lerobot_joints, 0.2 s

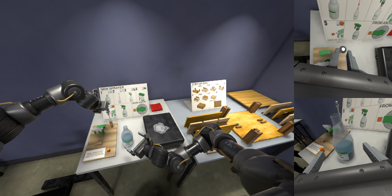R joints 53 28 -115 116 52 -46 -140, 495 -15 924, 76 56 -32, 59 -80 0, 110. L joints 86 25 -82 85 -69 -26 -54, 695 146 1042, 54 -16 -83, -28 -96 0, 22. Torso joints 793. Base. Camera 135 -20 1505, 79 -18 -58, -23 -97 0
{"right_j1.pos": 53.5, "right_j2.pos": 27.7, "right_j3.pos": -115.4, "right_j4.pos": 116.4, "right_j5.pos": 52.0, "right_j6.pos": -45.7, "right_j7.pos": -140.2, "right_grip.pos": 100, "left_j1.pos": 86.3, "left_j2.pos": 25.4, "left_j3.pos": -81.7, "left_j4.pos": 84.8, "left_j5.pos": -69.3, "left_j6.pos": -25.8, "left_j7.pos": -54.3, "left_grip.pos": 20, "t1.pos": 793.2, "forward.pos": 0.0, "left.pos": 0.0, "turn_left.pos": 0.0}

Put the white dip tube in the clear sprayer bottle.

{"right_j1.pos": 57.1, "right_j2.pos": 26.8, "right_j3.pos": -115.5, "right_j4.pos": 111.1, "right_j5.pos": 42.6, "right_j6.pos": -42.8, "right_j7.pos": -129.2, "right_grip.pos": 86, "left_j1.pos": 85.0, "left_j2.pos": 24.4, "left_j3.pos": -82.4, "left_j4.pos": 81.8, "left_j5.pos": -66.7, "left_j6.pos": -26.0, "left_j7.pos": -57.0, "left_grip.pos": 20, "t1.pos": 793.1, "forward.pos": -0.1, "left.pos": 0.0, "turn_left.pos": 0.0}
